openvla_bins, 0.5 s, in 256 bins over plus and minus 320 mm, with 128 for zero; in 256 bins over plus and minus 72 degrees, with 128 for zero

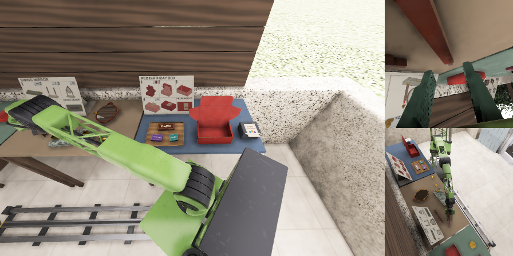R -1176 -15 942, -65 15 74, -49 67 -56, 40. Base. Camera 757, 0 -65 -76

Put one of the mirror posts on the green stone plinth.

125 127 132 129 127 131 98 128 128 128
